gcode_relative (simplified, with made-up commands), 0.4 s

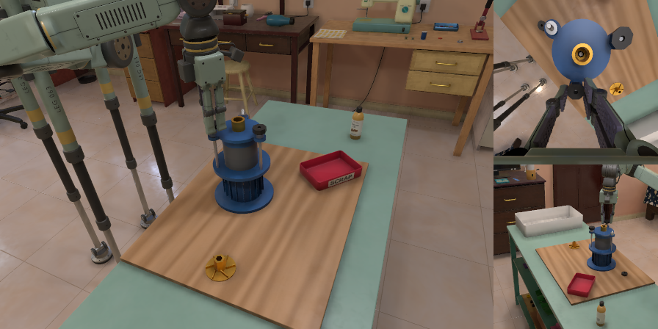R 611 -3 238, 0 0 -100, 94 -33 0, 27. Base. Camera 1096 -421 572, -56 59 -58, 76 65 -6

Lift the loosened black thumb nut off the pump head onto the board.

G91 G1 X-1.1 Y-2.9 Z16.8 A0.0 B0.0 C-0.3 S0.3
